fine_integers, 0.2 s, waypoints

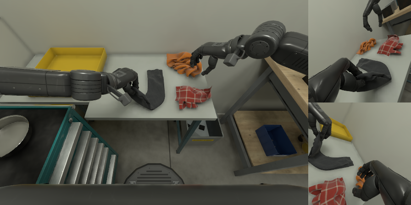R 486 -182 163, 13 11 -99, 73 66 17, 39, tips 15 20 124, 21 74 125, 4 73 125, -12 74 122, -27 76 109. L 415 82 113, 21 -13 -97, -83 50 -24, 1, tips 16 -36 126, 22 -53 126, 5 -52 125, -13 -47 122, -28 -49 109. Base. Head 0 55. Camera 72 0 528, 56 0 -83, 0 -100 0
48589,-18153,16263,12488,27925,2393,3852,1510,2004,12442,2124,7374,12536,406,7337,12502,-1245,7373,12156,-2714,7573,10911,41456,8171,11330,-14778,26141,-3232,149,1563,-3585,12557,2217,-5312,12650,483,-5156,12550,-1256,-4704,12207,-2798,-4921,10932,0,0,0,11,9603

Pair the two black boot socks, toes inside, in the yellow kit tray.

48602,-18191,16224,12492,27935,2408,3865,1522,1936,12445,2089,7310,12579,394,7310,12494,-1262,7329,12137,-2706,7578,10908,46224,5320,13196,-15636,26310,-1871,0,1910,-6934,10987,1944,-3287,11740,496,-4266,12084,-1252,-4772,12197,-2791,-4972,10929,-8,1,1,14,9594
